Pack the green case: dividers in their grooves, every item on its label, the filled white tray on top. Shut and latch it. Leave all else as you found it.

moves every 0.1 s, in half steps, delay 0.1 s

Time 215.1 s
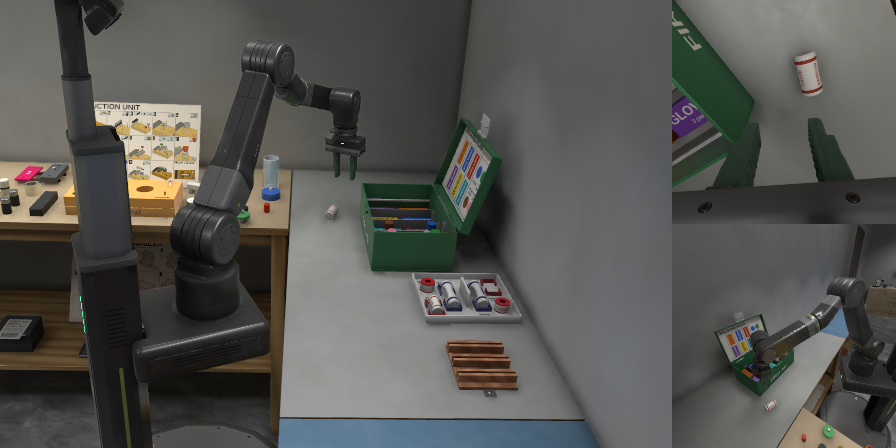C525 R513677720504600507408501539039e463579648

R469574502502484500500
R488556500502494500500
R496530497
hold
hold
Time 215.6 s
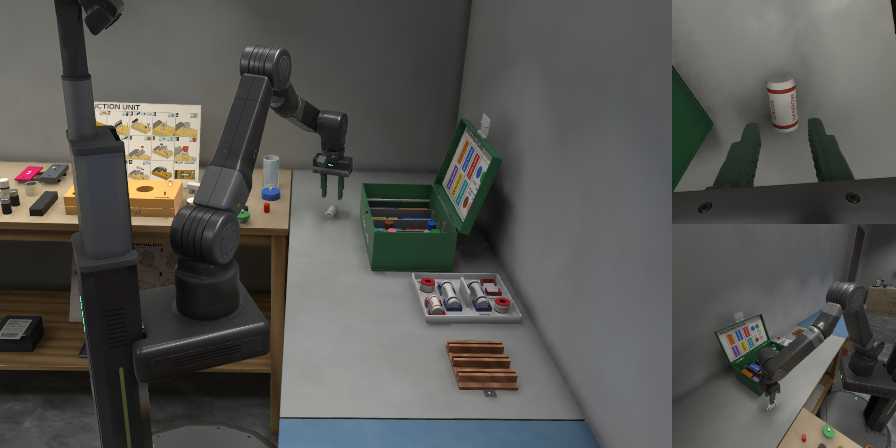C525 R506694721502600508404500526039e462582652

hold
R502518500500498500500
R502538500
R500544500
R500538498
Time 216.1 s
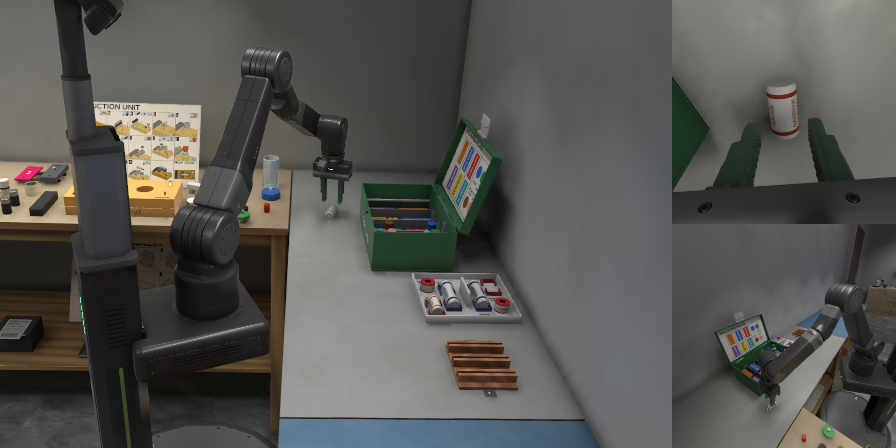C525 R506698721502600508403500526039e463584654

R498536498
R500530498
R498518498
hold
hold
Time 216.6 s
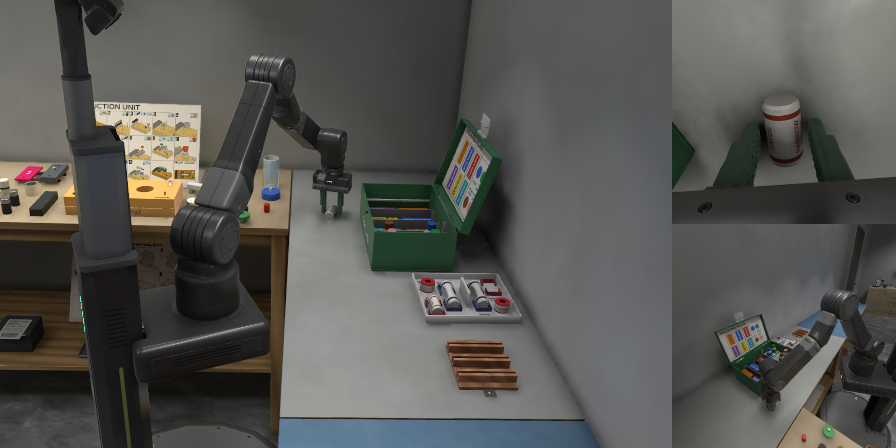C525 R506707722502600508403500526039e464589658

R500498498500500500480
R500498498
hold
hold
hold
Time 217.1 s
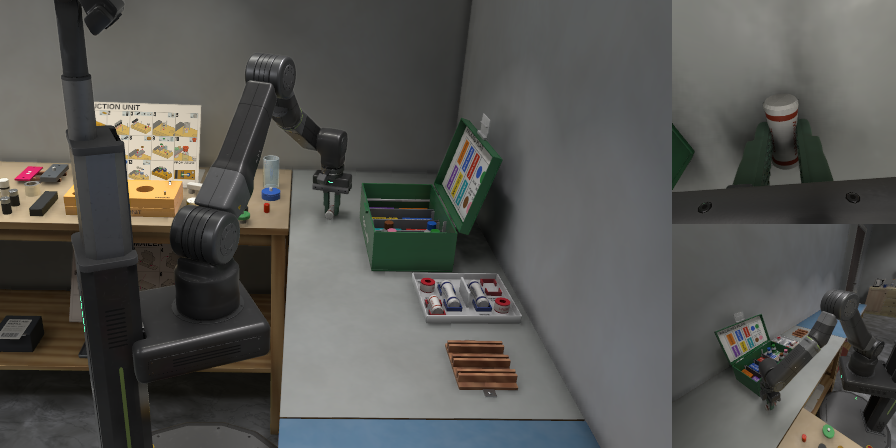C525 R506707722502600508403500526019e465589658

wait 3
R498470498
R498438498
R498410498
R501396496
R508390485500498500500
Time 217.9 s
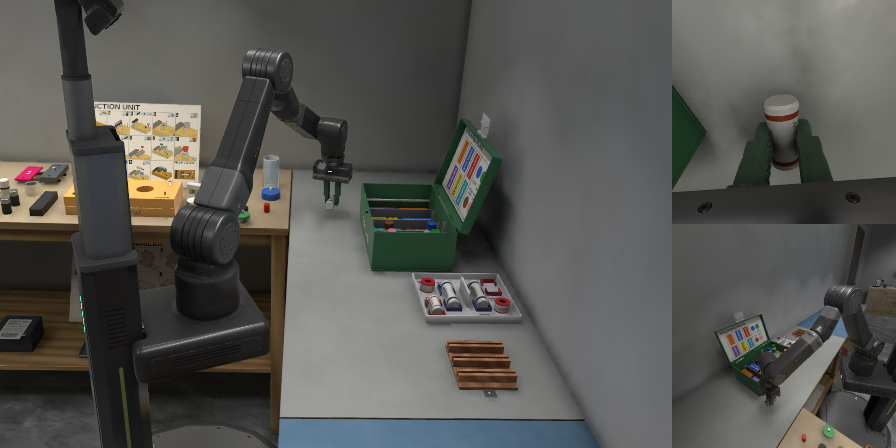C525 R506696722502600508403500526019e463584653

R519396468
R536418447500496500500
R551446425500494500500
R559472412500494500500
R560490406500494500500
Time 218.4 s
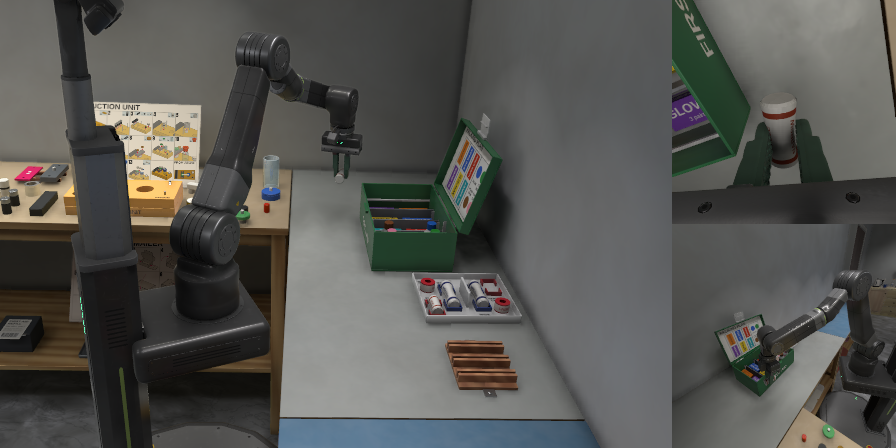C525 R513672711502600509403500523019e462573639

R562498406500492500500
R562498406500492500500
R562498406498494500500
R563498404498494500500
R563498404500494498500
